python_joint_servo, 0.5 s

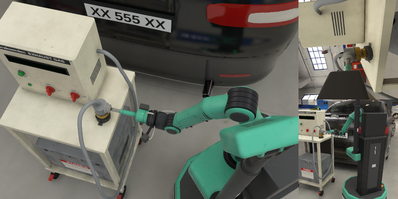R joints -46 0 17 130 0 -57 90, 441 399 892, 69 72 0, 0 0 -100, 0. Torso joints 398. Camera -173 496 2007, 44 -21 -87, -48 -88 -3
arm.servo_j([-0.807, 0.005, 0.291, 2.274, 0.002, -0.996, 1.574])
arm.gripper.move(0.000)
torso.move(0.398)

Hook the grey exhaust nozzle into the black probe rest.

arm.servo_j([-0.808, 0.041, 0.315, 2.258, 0.004, -1.055, 1.582])
